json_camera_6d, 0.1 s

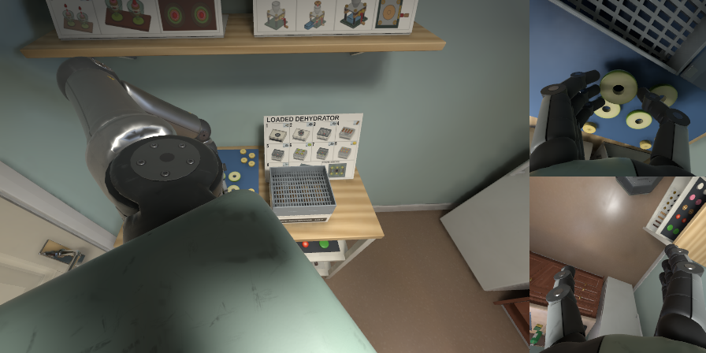R 515 255 210, 0 61 79, -53 -67 52, 126, tips 0 -75 145, 23 74 147, 0 74 147, -23 74 147. L -203 50 894, 1 62 79, -41 -71 57, 54, tips 0 38 145, 23 -34 146, 0 -34 147, -23 -26 146. Base. Head 58 52. Camera 782, 0 -61 -79
{"right": {"position": [0.515, 0.255, 0.210], "rotation": [-0.846, 0.421, -0.327, -0.534, -0.668, 0.519], "gripper": 0.126, "thumb": [0.000, -0.075, 0.145], "index": [0.023, 0.074, 0.147], "middle": [0.000, 0.074, 0.147], "ring": [-0.023, 0.074, 0.147]}, "left": {"position": [-0.203, 0.050, 0.894], "rotation": [-0.913, 0.327, -0.245, -0.409, -0.715, 0.568], "gripper": 0.054, "thumb": [0.000, 0.038, 0.145], "index": [0.023, -0.034, 0.146], "middle": [0.000, -0.034, 0.147], "ring": [-0.023, -0.026, 0.146]}, "base": [0.000, 0.000, 0.000], "head": [1.008, 0.910]}

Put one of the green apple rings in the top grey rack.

{"right": {"position": [0.515, 0.256, 0.209], "rotation": [-0.846, 0.421, -0.328, -0.533, -0.668, 0.518], "gripper": 0.126, "thumb": [0.000, -0.075, 0.145], "index": [0.023, 0.074, 0.147], "middle": [0.000, 0.074, 0.147], "ring": [-0.023, 0.074, 0.147]}, "left": {"position": [-0.170, 0.042, 0.866], "rotation": [-0.860, 0.406, -0.308, -0.509, -0.673, 0.536], "gripper": 0.038, "thumb": [0.000, 0.036, 0.145], "index": [0.023, -0.034, 0.146], "middle": [0.000, -0.030, 0.147], "ring": [-0.023, -0.027, 0.146]}, "base": [0.000, 0.000, 0.000], "head": [1.007, 0.910]}
